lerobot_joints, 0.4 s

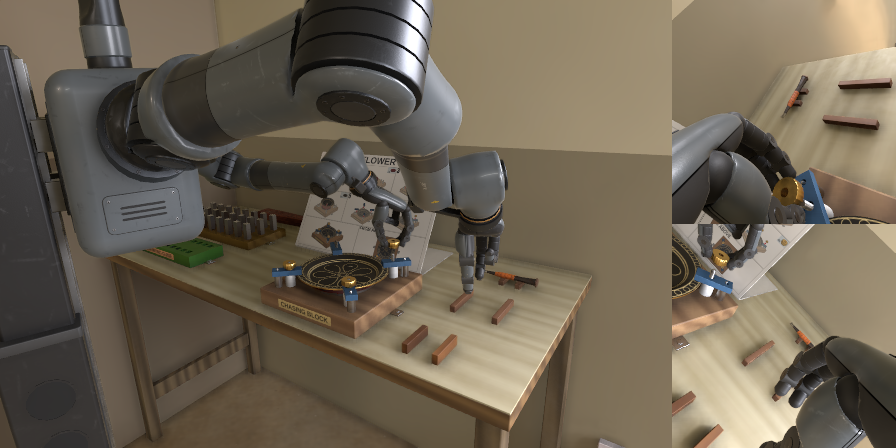R joints 71 96 -94 124 74 -25 17, 528 -283 144, 0 -1 -100, 82 57 0, 44, tips 16 16 123, 26 77 124, 6 77 125, -13 40 66. L joints 49 35 -63 108 26 -75 63, 567 -16 129, 1 0 -100, -96 27 -1, 22, tips 16 -28 123, 25 -66 124, 6 -66 124, -14 -43 57. Torso joints 684. Base. Camera -27 -775 469, 48 82 -29, 85 -52 -4
{"right_j1.pos": 70.5, "right_j2.pos": 96.4, "right_j3.pos": -93.9, "right_j4.pos": 124.4, "right_j5.pos": 74.5, "right_j6.pos": -25.1, "right_j7.pos": 17.1, "right_grip.pos": 46, "right_thumb_x.pos": 16.4, "right_thumb_y.pos": 16.3, "right_thumb_z.pos": 123.4, "right_index_x.pos": 26.3, "right_index_y.pos": 77.3, "right_index_z.pos": 124.3, "right_middle_x.pos": 5.6, "right_middle_y.pos": 76.7, "right_middle_z.pos": 124.6, "right_ring_x.pos": -13.1, "right_ring_y.pos": 40.2, "right_ring_z.pos": 66.4, "left_j1.pos": 48.7, "left_j2.pos": 35.2, "left_j3.pos": -63.2, "left_j4.pos": 108.1, "left_j5.pos": 26.0, "left_j6.pos": -75.3, "left_j7.pos": 62.7, "left_grip.pos": 23, "left_thumb_x.pos": 16.5, "left_thumb_y.pos": -27.5, "left_thumb_z.pos": 123.1, "left_index_x.pos": 25.3, "left_index_y.pos": -66.2, "left_index_z.pos": 124.2, "left_middle_x.pos": 5.6, "left_middle_y.pos": -65.5, "left_middle_z.pos": 124.1, "left_ring_x.pos": -13.6, "left_ring_y.pos": -43.2, "left_ring_z.pos": 56.7, "t1.pos": 683.7, "forward.pos": 0.0, "left.pos": 0.0, "turn_left.pos": 0.0}

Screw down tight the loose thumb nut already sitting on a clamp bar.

{"right_j1.pos": 70.5, "right_j2.pos": 96.5, "right_j3.pos": -93.9, "right_j4.pos": 124.5, "right_j5.pos": 74.4, "right_j6.pos": -25.1, "right_j7.pos": 17.1, "right_grip.pos": 46, "right_thumb_x.pos": 15.8, "right_thumb_y.pos": 15.5, "right_thumb_z.pos": 123.5, "right_index_x.pos": 26.2, "right_index_y.pos": 77.1, "right_index_z.pos": 124.2, "right_middle_x.pos": 5.6, "right_middle_y.pos": 76.6, "right_middle_z.pos": 124.3, "right_ring_x.pos": -13.4, "right_ring_y.pos": 41.0, "right_ring_z.pos": 65.7, "left_j1.pos": 47.3, "left_j2.pos": 35.4, "left_j3.pos": -64.2, "left_j4.pos": 108.1, "left_j5.pos": 23.1, "left_j6.pos": -73.7, "left_j7.pos": 63.6, "left_grip.pos": 7, "left_thumb_x.pos": 18.8, "left_thumb_y.pos": -39.6, "left_thumb_z.pos": 120.1, "left_index_x.pos": 24.4, "left_index_y.pos": -59.7, "left_index_z.pos": 122.5, "left_middle_x.pos": 5.6, "left_middle_y.pos": -60.6, "left_middle_z.pos": 122.0, "left_ring_x.pos": -13.5, "left_ring_y.pos": -43.3, "left_ring_z.pos": 56.7, "t1.pos": 683.7, "forward.pos": 0.0, "left.pos": 0.0, "turn_left.pos": 0.0}
